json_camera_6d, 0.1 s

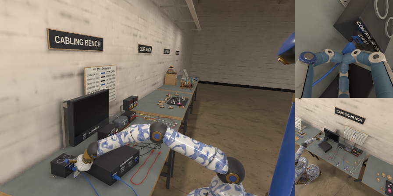R -391 405 1010, -55 62 56, 20 -56 81, 0, tips 0 -9 134, 5 2 132, -7 4 135. Base. Camera 702, 6 -97 -24
{"arm": {"position": [-0.391, 0.405, 1.010], "rotation": [-0.810, -0.558, -0.180, 0.204, -0.556, 0.805], "gripper": 0.000, "thumb": [0.000, -0.009, 0.134], "index": [0.005, 0.002, 0.132], "middle": [-0.007, 0.004, 0.135]}, "base": [0.000, 0.000, 0.000]}

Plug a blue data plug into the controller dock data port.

{"arm": {"position": [-0.385, 0.404, 1.026], "rotation": [-0.805, -0.547, -0.229, 0.148, -0.559, 0.816], "gripper": 0.026, "thumb": [0.000, 0.015, 0.112], "index": [-0.020, -0.012, 0.102], "middle": [0.022, -0.013, 0.099]}, "base": [0.000, 0.000, 0.000]}
